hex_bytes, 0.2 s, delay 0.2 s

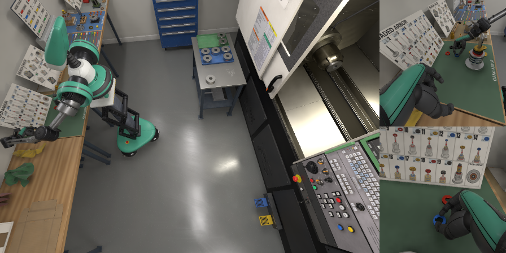R -1326 1329 860, -6 86 -51, -99 1 13, 6, tips 15 31 124, 16 61 125, 6 44 65, -10 41 59, -22 41 53. L -1257 1160 514, 37 87 33, 67 -1 -74, 35, tips 15 -13 125, 15 -81 125, 7 -44 74, -10 -41 66, -21 -39 60. Base. Camera 1361, -2 90 43, 100 2 0

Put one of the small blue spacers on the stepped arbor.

8B179D7599357F55EBFFF80C82D7F18077D87F080080080080180C7F8800800800800800800800800800A46800800800800800800800800800800800800800800800800800800
